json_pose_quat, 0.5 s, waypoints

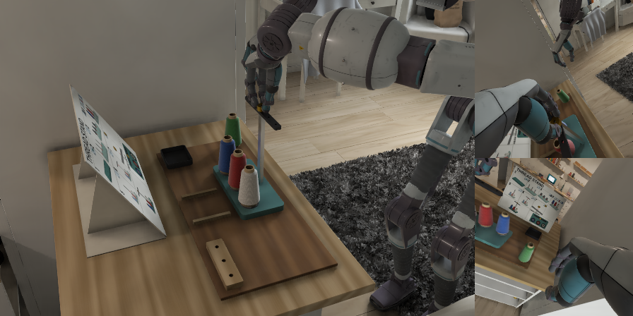R 435 -483 202, 1 0 -100, 92 -39 1, 31, tips 22 32 153, 33 84 155, 9 84 154. L 661 -200 275, 1 -1 -100, 21 98 -1, 16, tips 22 -40 153, 34 -76 155, 9 -77 155. Camera 1340 646 807, -49 -68 -54, -81 58 0
{"right": {"position": [0.435, -0.483, 0.202], "rotation": [0.001, 0.834, 0.552, 0.003], "gripper": 0.031, "thumb": [0.022, 0.032, 0.153], "index": [0.033, 0.084, 0.155], "middle": [0.009, 0.084, 0.154]}, "left": {"position": [0.661, -0.200, 0.275], "rotation": [0.006, 0.107, 0.994, -0.005], "gripper": 0.016, "thumb": [0.022, -0.040, 0.153], "index": [0.034, -0.076, 0.155], "middle": [0.009, -0.077, 0.155]}}

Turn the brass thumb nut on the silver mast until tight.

{"left": {"position": [0.661, -0.201, 0.273], "rotation": [0.002, 0.163, 0.987, -0.003], "gripper": 0.001, "thumb": [0.022, -0.049, 0.151], "index": [0.033, -0.072, 0.154], "middle": [0.009, -0.073, 0.153]}}
